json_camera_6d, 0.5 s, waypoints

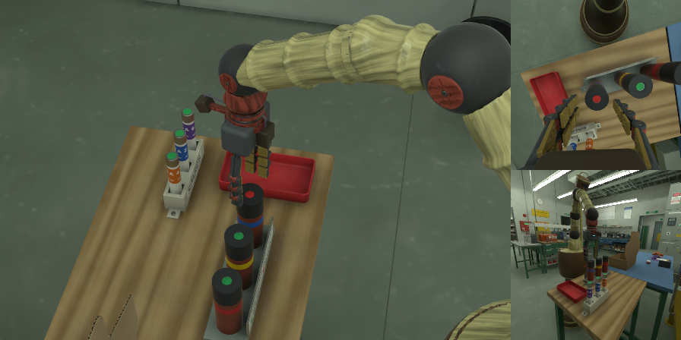R -15 21 1544, 1 64 77, -44 69 -58, 68. Base. Camera 1399, -1 -64 -77
{"arm": {"position": [-0.015, 0.021, 1.544], "rotation": [0.899, 0.329, -0.288, -0.437, 0.691, -0.576], "gripper": 0.068}, "base": [0.000, 0.000, 0.000]}

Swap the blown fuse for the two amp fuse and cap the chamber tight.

{"arm": {"position": [-0.011, 0.052, 1.576], "rotation": [0.900, 0.328, -0.286, -0.435, 0.692, -0.576], "gripper": 0.064}, "base": [0.000, 0.000, 0.000]}
